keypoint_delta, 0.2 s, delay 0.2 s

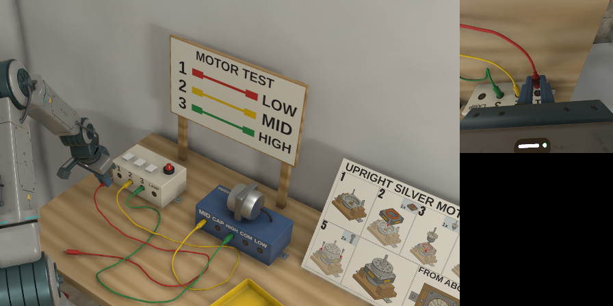R -297 1064 1272, 20 94 29, -83 1 56, 12. Base. Camera 1901, 3 60 80, 100 -5 0

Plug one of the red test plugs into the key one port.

R505508506491500506510500494 B500500500
